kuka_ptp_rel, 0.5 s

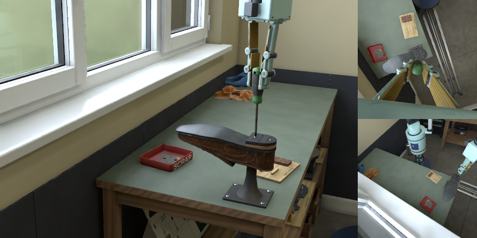R joints -45 38 88 0 53 1, 634 593 1142, 1 1 -100, -69 73 0, 31. Torso joints 213. Base. Camera 692 1875 1429, 12 -94 -31, -99 -13 2

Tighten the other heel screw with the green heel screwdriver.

PTP_REL {A1 0.01, A2 -0.03, A3 0.11, A4 -0.69, A5 0.08, A6 43.60}
GRIP(0.1)
